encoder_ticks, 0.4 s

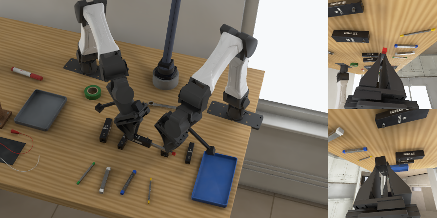R joints 44 20 92 37 73 -40, 374 32 91, 16 56 -82, -99 7 -14, 21. L joints 14 7 105 56 59 -81, 385 169 95, 6 -54 -84, 98 -11 13, 8. Camera 1437 558 1444, -65 -25 -72, -38 92 2
2546,2271,3099,2466,2878,1592,21,2204,2125,3239,2688,2720,1123,8

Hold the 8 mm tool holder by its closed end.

2546,2271,3099,2471,2878,1592,11,2221,2116,3263,2648,2690,1159,0
